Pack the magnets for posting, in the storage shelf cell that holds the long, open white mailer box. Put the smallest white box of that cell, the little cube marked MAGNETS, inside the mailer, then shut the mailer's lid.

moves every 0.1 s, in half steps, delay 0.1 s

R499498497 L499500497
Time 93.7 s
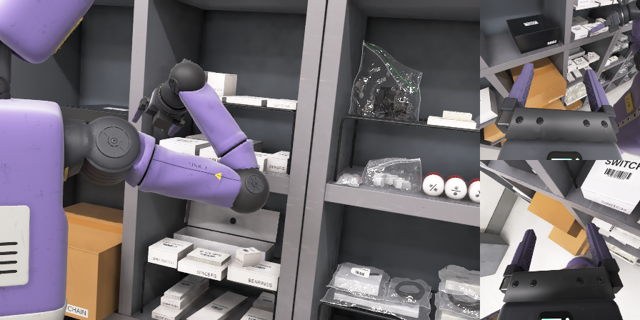C509 R456528516459555573591531528068e506547467 L364503486577508564563512423068e321550435

R513506495499502502500
R533520491498506503500
R554536488495512507500 L501498496
R572550486492516509500
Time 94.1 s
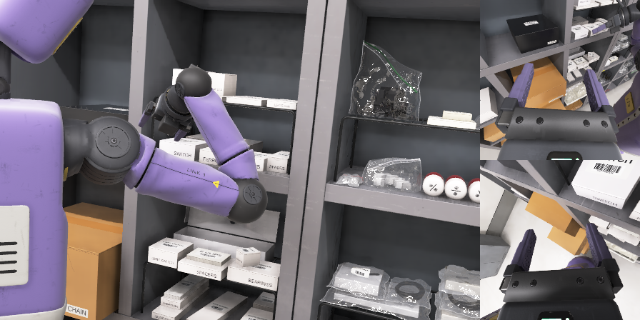C509 R463533515461555574591534523068e504555462 L364503486577508564563511423068e321550435

R581562485492522509500
R578570485490526508500
R573576485488528507500
R568582486489532505500
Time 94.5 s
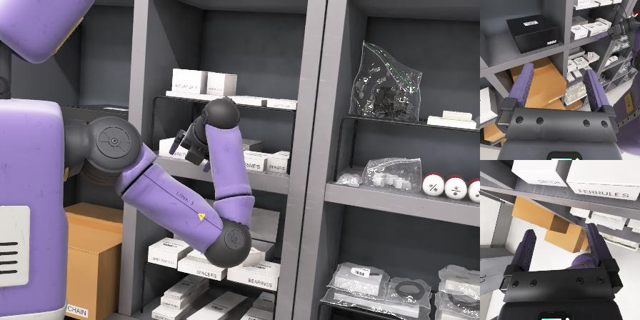C509 R480548512470558576591542503068e497570449 L364503486577508564563511423068e321550435

R561584486491534503500
R554584488490536500500
R547582491489536498500
R540580491491536496500
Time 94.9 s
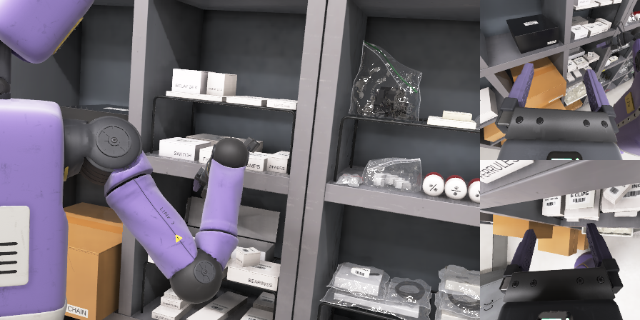C509 R493567510490563577587543477068e486579438 L364503486577508564563511423068e321550435

R535574495490538493500
R529568500492536490500
R524564504493536488500e466516486
R520560506492536487500e477510491
